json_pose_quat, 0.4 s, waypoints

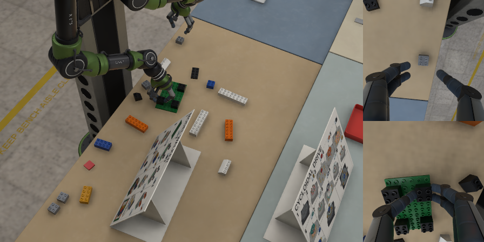R 206 5 30, -4 -1 -100, -94 -33 4, 25, tips 0 -20 144, 12 22 146, -12 21 146. L 54 355 92, 0 0 -100, -98 -17 0, 52, tips 0 35 145, 12 -34 147, -12 -34 147. Base. Camera 941 -926 1536, -32 48 -82, 81 58 2
{"right": {"position": [0.206, 0.005, 0.030], "rotation": [0.016, 0.816, -0.578, -0.014], "gripper": 0.025, "thumb": [0.000, -0.020, 0.144], "index": [0.012, 0.022, 0.146], "middle": [-0.012, 0.021, 0.146]}, "left": {"position": [0.054, 0.355, 0.092], "rotation": [0.001, 0.766, -0.643, 0.001], "gripper": 0.052, "thumb": [0.000, 0.035, 0.145], "index": [0.012, -0.034, 0.147], "middle": [-0.012, -0.034, 0.147]}, "base": [0.000, 0.000, 0.000]}

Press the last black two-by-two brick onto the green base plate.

{"right": {"position": [0.206, 0.004, 0.016], "rotation": [0.016, 0.816, -0.578, -0.013], "gripper": 0.010, "thumb": [0.000, 0.009, 0.130], "index": [0.012, -0.003, 0.137], "middle": [-0.012, -0.004, 0.136]}, "left": {"index": [0.012, -0.034, 0.146], "middle": [-0.012, -0.034, 0.146]}}
